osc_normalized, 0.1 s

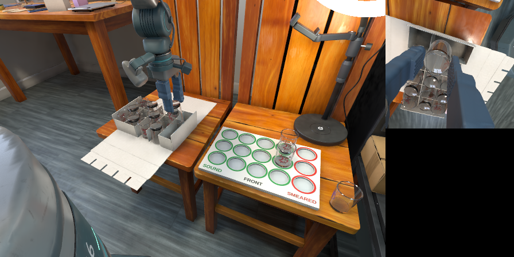R 405 394 561, 3 0 -100, -83 -55 -2, 41. Base. Camera 249 -139 901, 31 72 -62, 90 -44 -7

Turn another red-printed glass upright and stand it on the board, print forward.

[-0.060, 0.003, 0.011, 0.026, -0.062, 0.051, 0.15, 0.000, 0.000, 0.000]
